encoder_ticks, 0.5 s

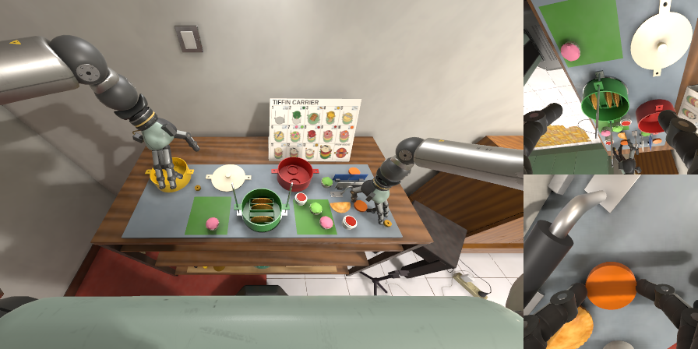R joints 93 61 -122 94 -60 0 -102, 486 -419 33, 0 1 -100, -71 -70 0, 47, tips 0 -33 145, 23 90 139, 0 32 146, -23 89 139. L joints 121 55 -119 107 -66 31 -50, 509 234 280, -4 -37 -93, 97 -24 6, 95, tips 0 57 145, 23 -102 130, 0 -56 146, -23 -102 129. Torso joints 796. Base. Head 0 52. Camera 130 -1 696, 61 0 -79, 0 -100 0
3108,2744,655,3121,1365,2044,885,47,0,-33,145,23,90,139,0,32,146,-23,89,139,3430,2677,699,3261,1300,2404,1481,95,0,57,145,23,-102,130,0,-56,146,-23,-102,129,796,0,0,2048,2047,2639

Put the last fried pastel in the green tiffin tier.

3132,2845,660,3269,1329,1982,916,33,0,-29,144,23,87,140,0,25,145,-23,87,140,3429,2676,698,3261,1301,2404,1480,96,0,58,145,23,-102,130,0,-56,146,-23,-102,130,796,0,0,2048,2048,2640
